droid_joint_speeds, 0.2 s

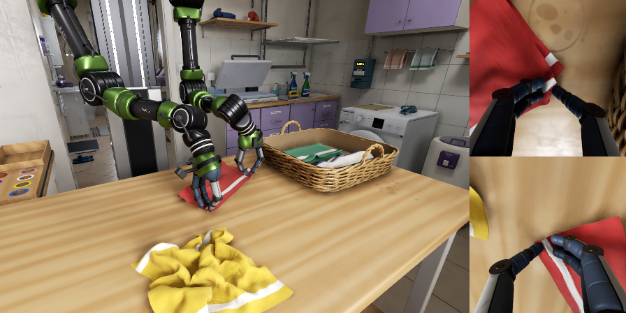R joints -32 22 64 -16 -50 -154, 581 65 897, -2 -1 -100, -98 -21 2, 12, tips 0 -15 145, 12 14 146, -12 15 146. L joints 0 -4 97 -38 -86 -100, 449 288 897, -1 -2 -100, 17 99 -2, 12, tips 0 15 145, 12 -13 146, -12 -14 146. Torso joints 778. Base. Camera 1123 -159 1263, -81 46 -36, 50 87 0

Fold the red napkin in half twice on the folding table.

[-0.01, -0.05, 0.08, 0.00, -0.03, 0.00, 0.95, 0.000, 0.006, -0.001, 0.000, -0.020, 0.000, 0.000, -0.013, -0.001, -0.04, -0.01, 0.01, 0.00, -0.03, 0.03, 0.97, 0.000, -0.013, 0.000, 0.000, 0.013, 0.000, 0.000, 0.013, 0.000, 0.000, 0.000, 0.000, 0.00]
